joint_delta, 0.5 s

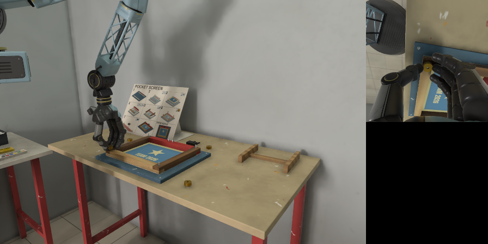R joints 13 65 35 135 63 -36 -84, 430 149 68, 3 0 -100, 88 47 2, 20, tips 0 -21 175, 30 20 177, 0 23 178, -30 19 177. Torso joints 777. Camera 168 -948 433, 48 84 -25, 86 -50 -2

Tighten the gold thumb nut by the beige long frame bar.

R591581600496534371979484t500510496i500495499m500489497r500495499 T501
